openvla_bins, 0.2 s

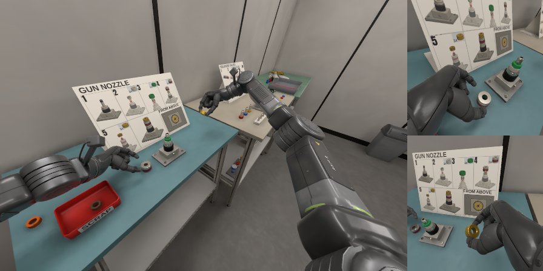R 2 -110 625, -51 86 3, -73 -45 51, 15, tips 14 26 124, 15 66 125, 7 45 62, -10 43 56, -22 42 51. L -241 98 489, 56 41 72, 48 55 -69, 34, tips 15 -13 125, 15 -80 126, 6 -44 74, -10 -41 65, -22 -39 59. Base. Camera 437, 8 -80 -59

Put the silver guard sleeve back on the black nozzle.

128 128 128 128 128 128 1 128 128 128 128 128 128 128 128 128 128 128 128 128 128 128 129 128 128 128 128 128 89 128 128 128 128 128 128 128 128 128 128 128 129 128 128 128 128 128 128
